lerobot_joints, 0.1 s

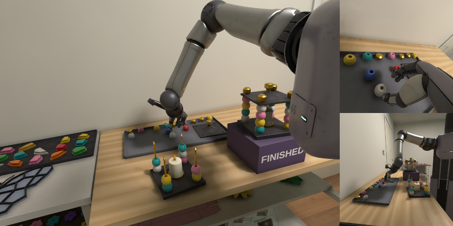R joints 123 47 6 104 70 63 2, 420 -430 880, 31 -16 -94, -47 -88 0, 35, tips 12 15 105, 20 63 105, 6 63 105, -8 34 55. Torso joints 831. Base. Camera 255 316 1239, 22 -91 -36, -98 -20 -9
{"j1.pos": 123.2, "j2.pos": 46.8, "j3.pos": 6.2, "j4.pos": 103.8, "j5.pos": 70.3, "j6.pos": 62.7, "j7.pos": 1.7, "grip.pos": 43, "thumb_x.pos": 12.4, "thumb_y.pos": 15.5, "thumb_z.pos": 104.6, "index_x.pos": 19.6, "index_y.pos": 62.5, "index_z.pos": 105.2, "middle_x.pos": 5.5, "middle_y.pos": 63.2, "middle_z.pos": 105.1, "ring_x.pos": -8.3, "ring_y.pos": 33.6, "ring_z.pos": 55.4, "t1.pos": 830.9, "forward.pos": 0.0, "left.pos": 0.0, "turn_left.pos": 0.0}

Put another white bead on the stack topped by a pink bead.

{"j1.pos": 122.0, "j2.pos": 46.5, "j3.pos": 6.8, "j4.pos": 102.8, "j5.pos": 70.4, "j6.pos": 62.4, "j7.pos": 1.7, "grip.pos": 43, "thumb_x.pos": 12.6, "thumb_y.pos": 15.1, "thumb_z.pos": 104.5, "index_x.pos": 19.5, "index_y.pos": 62.6, "index_z.pos": 105.2, "middle_x.pos": 5.5, "middle_y.pos": 63.2, "middle_z.pos": 105.0, "ring_x.pos": -8.2, "ring_y.pos": 33.6, "ring_z.pos": 54.7, "t1.pos": 830.9, "forward.pos": 0.0, "left.pos": 0.1, "turn_left.pos": 0.0}
